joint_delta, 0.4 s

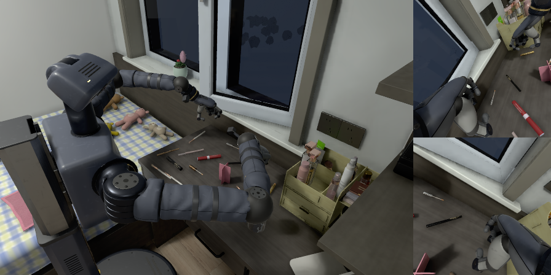R joints 82 37 -89 92 57 -58 62, 635 -112 108, -1 15 -99, 100 8 0, 24, tips 17 21 107, 16 76 108, 7 43 74, -10 40 66, -21 39 59. L joints 97 53 -97 100 80 -44 22, 613 180 189, 11 -10 -99, -85 51 -14, 28, tips 16 -16 108, 16 -74 108, 6 -44 74, -10 -40 66, -21 -39 60. Torso joints 605. Base. Camera -37 -742 880, 46 68 -57, 83 -56 0

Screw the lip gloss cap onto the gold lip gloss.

R496440491462392285824495t500503499i500494500m500501500r499500500l500500500 L470369455403303412853490t500492497i501507499m500500497r500500497l500499498 B500500500
